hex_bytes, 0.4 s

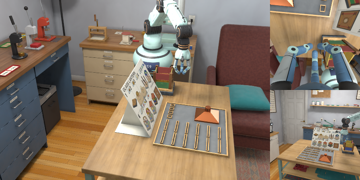R 283 731 1586, 1 100 0, -76 0 65, 16, tips 0 -16 147, 14 8 147, -14 7 147. Base. Camera 1780, 0 48 88, 100 0 0

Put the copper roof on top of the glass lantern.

800800800800800800E47800800800800800800800800800912B357A6
